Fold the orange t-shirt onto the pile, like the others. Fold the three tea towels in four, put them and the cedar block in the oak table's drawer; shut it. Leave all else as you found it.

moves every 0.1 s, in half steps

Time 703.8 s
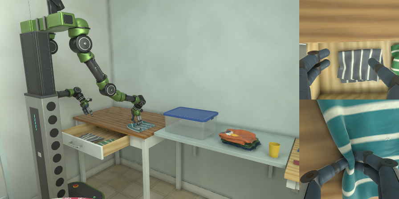C511 R467652717505600496575494434004t500492638i512513642m488513643e419561654 L356630739522593528570504429074t500546645i512455646m488455647e279568667

R501500495t500502502i500495500m500494500 L481466558508512505500m500498500
R501500495t500499503i500497501m500496500 L483468561509512504500t500503500i500497500m500497500
R501502495497500499500t500497504i500499501m500499501 L487470564509512504500i500498500m500498500
R501502495t500493504i500503502m500503502 L491470566509512504500t500502500i500497500m500497500
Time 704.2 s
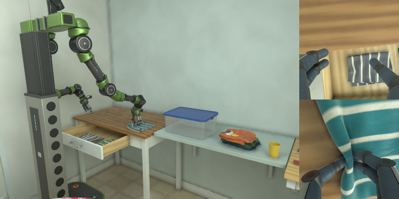C511 R468652717505600496575493434006t500489642i512512644m488512644e419561654 L353625749522593531565509425080t500549645i512452646m488452647e285570670

Rt500491504i500507503m500507503 L493472570510512506500m500498500
R501502495499500498500t500495503i500505503m500505503 L495472573509512507500t500503500i500497500m500498500
R501502495498500497500t500496503i500505503m500505503 L498474574509512507500t500502500i500498500m500498500
Rt500499502i500501502m500501502 L500476577508512505500t500503500i500498500m500497500
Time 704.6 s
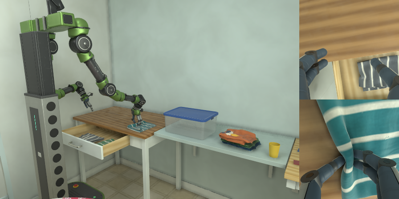C511 R468651716506600495575492434015t500483645i512515646m488515646e419561654 L353621762522592534559515421084t500551645i512450646m488450647e291572678

R501504495496500498500t500508497i500495498m500495498 L502480578509512504500m500498500
R501506495496500498500t500518492i500486495m500486495 L504482581509510504500t500503500i500497500m500497500
R503506493496500498500t500525486i500480491m500480491 L507486582509510504500i500498500
R501502495498500497500t500519489i500484493 L508486579508510505500
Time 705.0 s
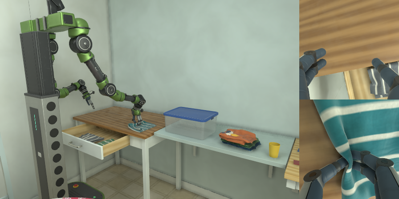C511 R469652716508599493575490435000t500491642i512510644m488508644e419561654 L354618775522590537554520418089t500554645i512448646m488447647e297573689

R501500495498500497500t500518491m500486494 L504490558507508503500
hold
R501498495
Ri500485494
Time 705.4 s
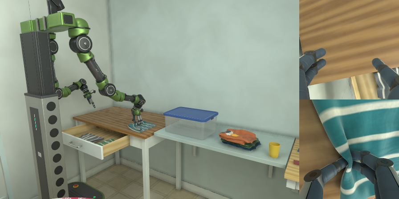C511 R469652715509599492575488435000t500492642i512509644m488508644e418562654 L354617781522590538551522417090t500554645i512448646m488447647e299573695

Rt500518490m500486494
R500498496
hold
R499498498
R499494498
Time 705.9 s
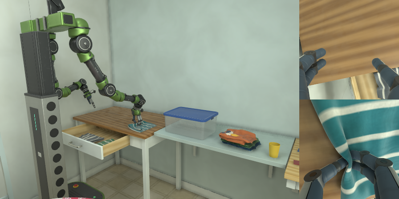C511 R469651715509599492575488435000t500492642i512509644m488508644e418562653 L354617781522590538551522417090t500554645i512448646m488447647e299573695

R499486498
R499478498
R501472497
R502466496
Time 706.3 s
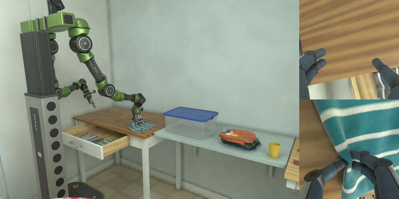C511 R470648715509599492575488435000t500492642i512509644m488508644e417562653 L354617781522590538551522417090t500554645i512448646m488447647e299573695

R504460495
R504456495
R503456493
R501468495
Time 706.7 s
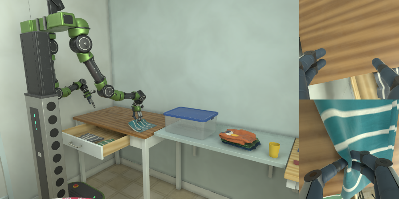C511 R470642714509599492575488435000t500492642i512509644m488508644e416564651 L354617781522590538551522417090t500554645i512448646m488447647e299573695

hold
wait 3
R499498498
hold
R503484493503500501500
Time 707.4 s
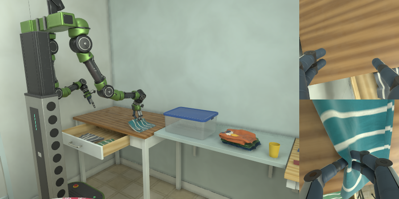C511 R470640714509599492575488435000t500492642i512509644m488508644e415564650 L354617781522590538551522417090t500554645i512448646m488447647e299573695

R507464489508498502500
R510446485511498503500
R509438480514498503500
R506436483514498503500
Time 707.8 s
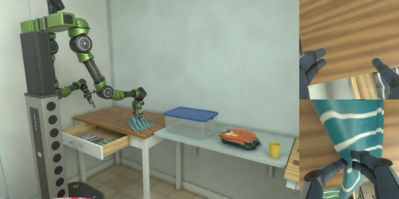C511 R472633712508600497575492435000t500492642i512509644m488508644e414565648 L354617781522590538551522417090t500554645i512448646m488447647e299573695

R503438482514498503500
R499442487511498503500
R496442489509498499500
R491444489508498498500
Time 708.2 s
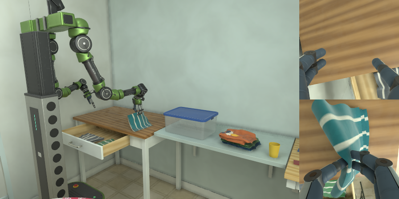C511 R472625710506600504576498435000t500492642i512509644m488508644e413566644 L354617781522590538551522417090t500554645i512448646m488447647e299573695

R487446487507498496500
R486446485507498496500
R486448485
R484450484505498497500
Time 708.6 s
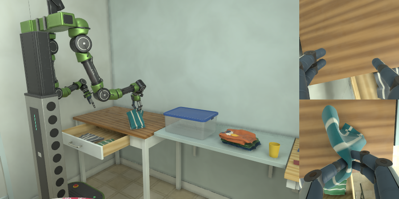C511 R470615708509599508577499436000t500492642i512509644m488508644e409568641 L354617781522590538551522417090t500554645i512448646m488447647e299573695

R483450482505498497500
R480452482507498496500
R479454480507500496500
R484464484
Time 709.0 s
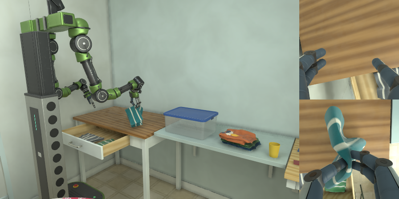C511 R468607705511599512577499437000t500492642i512509644m488508644e406569638 L354617781522590538551522417090t500554645i512448646m488447647e299573695

hold
R495490496
hold
hold
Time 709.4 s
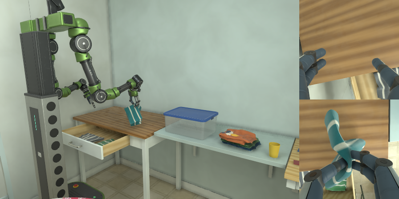C511 R466605704511599513577499436000t500492642i512509644m488508644e405570638 L354617781522590538551522417090t500554645i512448646m488447647e299573695

hold
hold
hold
R496498500 B500498500
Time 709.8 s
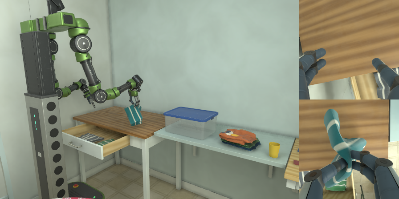C511 R466605704511599513577499437000t500492642i512509644m488508644e405570638 L354617781522590538551522417090t500554645i512448646m488447647e299573695

R491498505 B500496500
R488498507 B500493500
R485500509 B500492500
R481500511 B500489500
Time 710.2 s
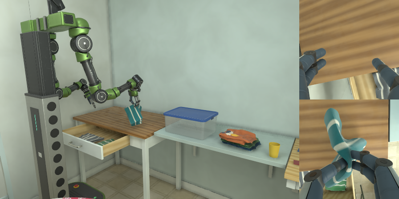C511 R467605704511599513577499437000t500492642i512509644m488508644e406570636 L356617780522590538551522417090t500554645i512448646m488447647e301573694

R476500514 B500488500
R472498519 B500486500
R468498521 B500485500
R468498524 B500484500
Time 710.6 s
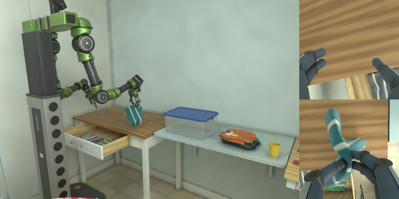C511 R467605704511599513577499437000t500492642i512509644m488508644e409570633 L360617777522590538551522417090t500554645i512448646m488447647e306573690

R468498524 B500484500
R468498524 B500484500
R466498525 B500483500
R465498523 B500484500
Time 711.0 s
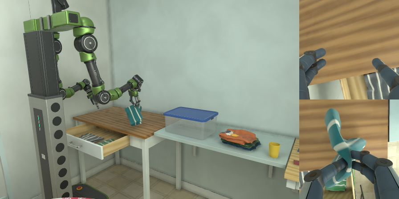C511 R467605704511599513577499437000t500492642i512509644m488508644e412571629 L366617772522590538551522417090t500554645i512448646m488447647e311573686

R467498522 B500485500
R468498521 B500486500
R470500520 B500486501
R474500518 B500488501
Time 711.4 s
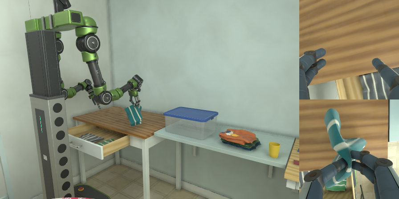C511 R467605704511599513577499437000t500492642i512509644m488508644e416571626 L370617768522590538551522417090t500554645i512448646m488447647e316573682

R478500513 B500490500
R481498511 B500493499
R485498509 B500495500
B500497500
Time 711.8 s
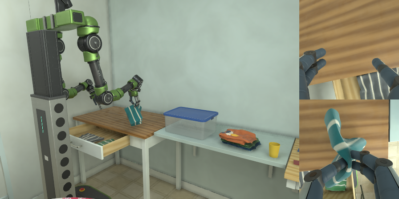C511 R466605704511599513577499437000t500492642i512509644m488508644e417571624 L373617766522590538551523417090t500554645i512448646m488447647e318573680

hold
hold
hold
hold
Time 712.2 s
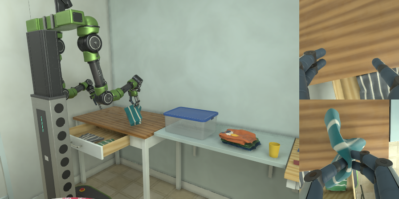C511 R466605705511599513577499437000t500492642i512509644m488508644e418571624 L373617766522590538551522417090t500554645i512448646m488447647e319573680

hold
hold
hold
hold
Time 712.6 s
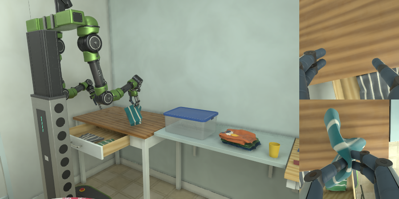C511 R466605705511599513577499437000t500492642i512509644m488508644e418571624 L373617766522590538551522417090t500554645i512448646m488447647e319573680

hold
hold
hold
hold
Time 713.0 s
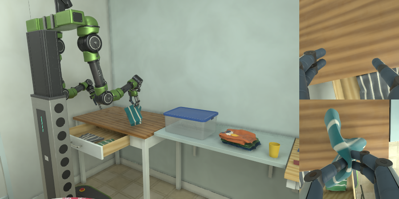C511 R466605705511599513577499437000t500492642i512509644m488508644e418571624 L373617766522590538551522417090t500554645i512448646m488447647e319573680

hold
hold
hold
hold
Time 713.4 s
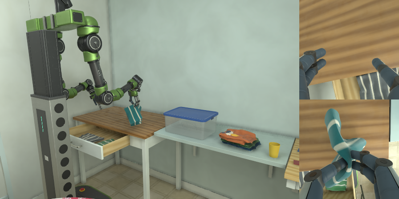C511 R466605705511599513577499437000t500492642i512509644m488508644e418571624 L373617766522590538551522417090t500554645i512448646m488447647e319573680

hold
hold
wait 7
R474498483503500501500
R447498469504498502500
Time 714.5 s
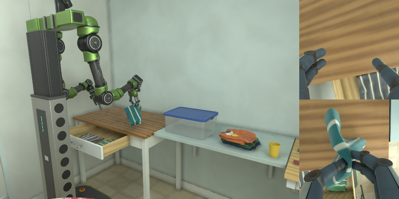C511 R466605704511599513577500437000t500492642i512509644m488508644e417571623 L373617766522590538551522417090t500554645i512448646m488447647e319573680

R424500459504498502500
R417498459507498503500
R414500461
R414500465507498503500
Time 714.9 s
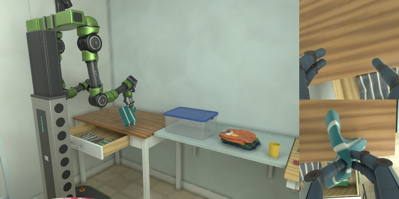C511 R455605699510598516578502437000t500492642i512509644m488508644e408573614 L373617766522590538551522417090t500554645i512448646m488447647e319573680

R413502468505498504500
R414502472505498504500
R412502473505498504500
R411502476507498503500
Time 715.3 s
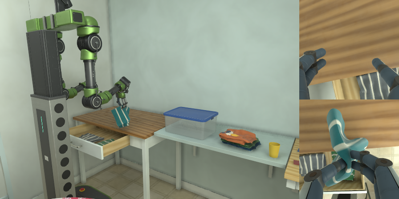C511 R439605694508598519578505438000t500492642i512509644m488508644e401573603 L373617766522590538551522417090t500554645i512448646m488447647e319573680

R411502479507496503500
R410502482505498504500
R407502485506498506500
R404504488506498510500
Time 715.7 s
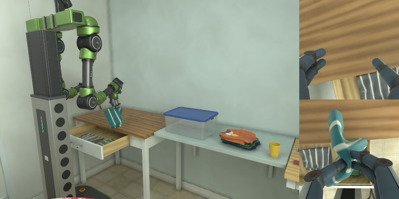C511 R424606691506597522579509439000t500492642i512509644m488508644e396572593 L373617766522590538551522417090t500554645i512448646m488447647e319573680

R401504490507496512500
R397504492507496512500
R393506496508496509500
R391506500508498509500
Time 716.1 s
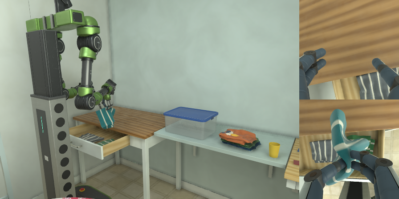C511 R407606690500597525580515441000t500492642i512509644m488508644e397570584 L373617766522590538551522417090t500554645i512448646m488447647e319573680

R392508506507498512500
R398508512507498512500
R405510520507498512500
R410510526507498512500
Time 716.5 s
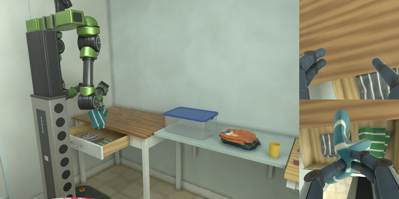C511 R390608692494596529579522443000t500492642i512509644m488508644e402569580 L373617766522590538551522417090t500554645i512448646m488447647e319573680

R416512534507498512500
R420514541505496513500
R421520547504498514500
R420524550504498514500
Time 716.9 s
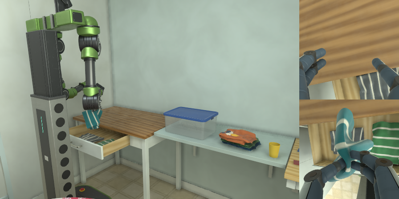C511 R376610699487594531578529445000t500492642i512509644m488508644e406571586 L373617766522590538551522417090t500554645i512448646m488447647e319573680

R421528552504498514500
R423530551504498514500
R428532550504498514500
R431534548504498514500
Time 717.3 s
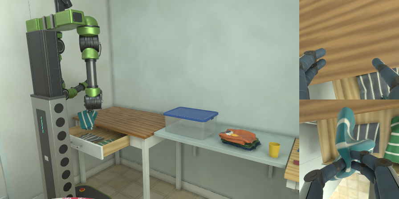C511 R363616708480592533576536446000t500492642i512509644m488508644e407572596 L373617766522590538551522417090t500554645i512448646m488447647e319573680

R440534543504498514500
R446534539504498514500
R455532534503498512500
R459532529502498511500
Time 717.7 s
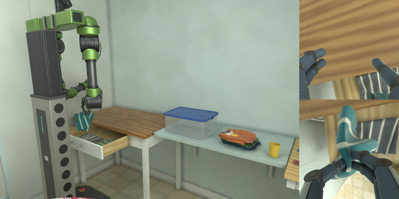C511 R354621715473590534574542447000t500492642i512509644m488508644e405573604 L373617766522590538551522417090t500554645i512448646m488447647e319573680

R464532526502500511500
R468532524499500510500
R473534521499500510500
R474534518499500510500
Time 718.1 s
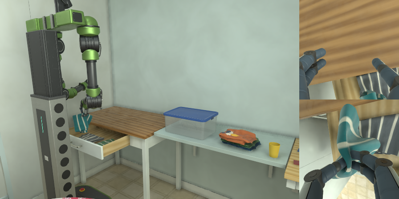C511 R348627719468588534571546447000t500492642i512509644m488508644e403573610 L373617766522590538551522417090t500554645i512448646m488447647e319573680

R479536515501500509500
R484534512501500509500
R490524506
hold
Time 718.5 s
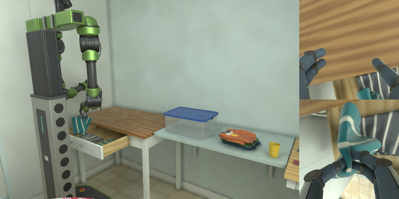C511 R345633722463587533569549447000t500492642i512509644m488508644e402573614 L373617766522590538551522417090t500554645i512448646m488447647e319573680

hold
hold
hold
hold
